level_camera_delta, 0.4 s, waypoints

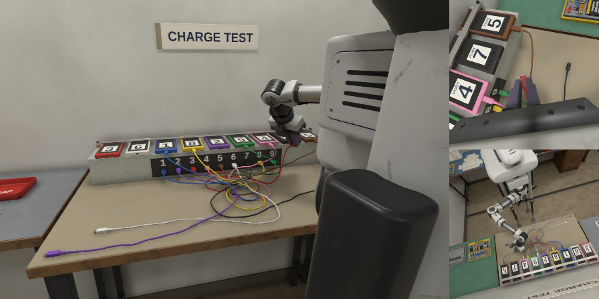R 246 274 853, 43 81 39, 67 0 -74, 11. Base. Camera 410, 0 33 94, 100 0 0

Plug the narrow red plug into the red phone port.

R341494465500468500489 B500500500
